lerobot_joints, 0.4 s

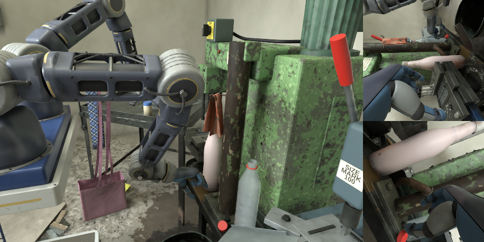R joints 7 85 24 117 10 -89 -42, 667 -46 563, 46 -25 -85, 88 19 43, 27, tips 13 12 105, 13 67 105, 5 36 62, -8 34 55. L joints 40 53 -1 111 -94 -61 -28, 657 300 722, 64 -5 -77, -16 97 -19, 45, tips 13 0 104, 13 -79 105, 5 -36 62, -9 -33 55. Torso joints 428. Camera 411 -675 1066, 28 89 -35, 96 -29 1
{"right_j1.pos": 7.2, "right_j2.pos": 85.2, "right_j3.pos": 24.3, "right_j4.pos": 117.4, "right_j5.pos": 10.4, "right_j6.pos": -89.5, "right_j7.pos": -42.0, "right_grip.pos": 34, "right_thumb_x.pos": 12.9, "right_thumb_y.pos": 11.6, "right_thumb_z.pos": 104.9, "right_index_x.pos": 12.7, "right_index_y.pos": 67.0, "right_index_z.pos": 105.4, "right_middle_x.pos": 5.2, "right_middle_y.pos": 36.3, "right_middle_z.pos": 62.2, "right_ring_x.pos": -8.3, "right_ring_y.pos": 33.9, "right_ring_z.pos": 55.3, "left_j1.pos": 39.6, "left_j2.pos": 53.5, "left_j3.pos": -1.0, "left_j4.pos": 111.4, "left_j5.pos": -94.2, "left_j6.pos": -61.1, "left_j7.pos": -27.7, "left_grip.pos": 56, "left_thumb_x.pos": 12.7, "left_thumb_y.pos": 0.5, "left_thumb_z.pos": 104.1, "left_index_x.pos": 12.7, "left_index_y.pos": -78.6, "left_index_z.pos": 105.3, "left_middle_x.pos": 5.2, "left_middle_y.pos": -36.4, "left_middle_z.pos": 62.2, "left_ring_x.pos": -8.5, "left_ring_y.pos": -33.3, "left_ring_z.pos": 55.0, "t1.pos": 428.5}

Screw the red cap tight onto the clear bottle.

{"right_j1.pos": 16.3, "right_j2.pos": 86.8, "right_j3.pos": 26.1, "right_j4.pos": 110.2, "right_j5.pos": 17.1, "right_j6.pos": -81.1, "right_j7.pos": -38.0, "right_grip.pos": 34, "right_thumb_x.pos": 13.0, "right_thumb_y.pos": 11.4, "right_thumb_z.pos": 105.0, "right_index_x.pos": 12.9, "right_index_y.pos": 67.4, "right_index_z.pos": 105.5, "right_middle_x.pos": 5.2, "right_middle_y.pos": 36.4, "right_middle_z.pos": 62.3, "right_ring_x.pos": -8.3, "right_ring_y.pos": 33.8, "right_ring_z.pos": 55.2, "left_j1.pos": 35.7, "left_j2.pos": 57.9, "left_j3.pos": 6.2, "left_j4.pos": 119.2, "left_j5.pos": -78.3, "left_j6.pos": -60.9, "left_j7.pos": -57.0, "left_grip.pos": 56, "left_thumb_x.pos": 12.4, "left_thumb_y.pos": -0.2, "left_thumb_z.pos": 104.0, "left_index_x.pos": 13.0, "left_index_y.pos": -78.7, "left_index_z.pos": 105.7, "left_middle_x.pos": 5.2, "left_middle_y.pos": -36.4, "left_middle_z.pos": 61.7, "left_ring_x.pos": -8.6, "left_ring_y.pos": -33.3, "left_ring_z.pos": 55.1, "t1.pos": 429.2}
